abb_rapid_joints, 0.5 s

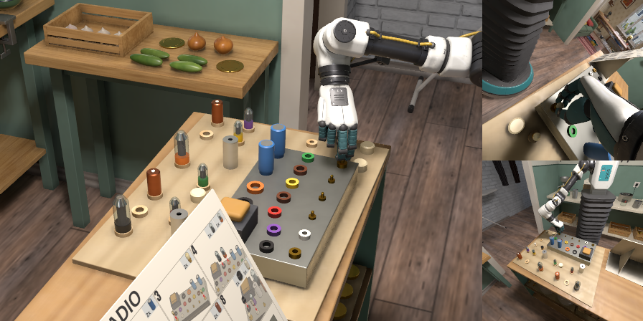R joints 15 39 86 76 -102 -86, 394 -374 95, 0 0 -100, -3 100 0, 6, tips 14 36 124, 24 58 125, 6 56 125, -10 40 61, -21 40 55. Torso joints 458. Base. Camera 636 897 882, -2 -84 -53, -100 3 0
MoveAbsJ [14.9,39.4,86.0,76.3,-101.9,-86.3], vmax, fine, tool0;
g_MoveTo 6.1;
Set_thumb [14.2,35.9,124.5];
Set_index [24.1,57.9,125.3];
Set_middle [6.2,56.0,124.6];
Set_ring [-9.9,40.2,60.8];
Set_little [-20.7,39.5,54.7];
Set_torso [458.1];
Set_base [0.0,0.0,0.0];

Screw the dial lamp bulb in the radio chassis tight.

MoveAbsJ [-8.7,50.6,107.3,67.6,-60.0,-31.3], vmax, fine, tool0;
g_MoveTo 0.0;
Set_thumb [16.8,51.5,120.0];
Set_index [22.2,49.4,122.5];
Set_middle [6.2,51.0,122.6];
Set_ring [-9.8,41.3,56.9];
Set_little [-21.2,40.6,51.7];
Set_base [0.1,-0.1,0.0];
